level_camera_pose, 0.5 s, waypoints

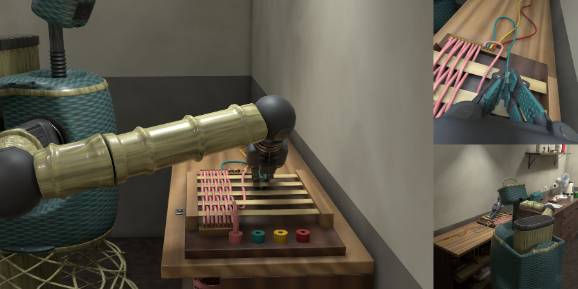R 98 381 1167, -4 72 70, 100 0 5, 6. Base. Camera 432, 0 26 97, 100 0 0
R525595542496572570600500505006 B500500500

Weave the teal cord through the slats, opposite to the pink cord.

R524593541497579561600500505004
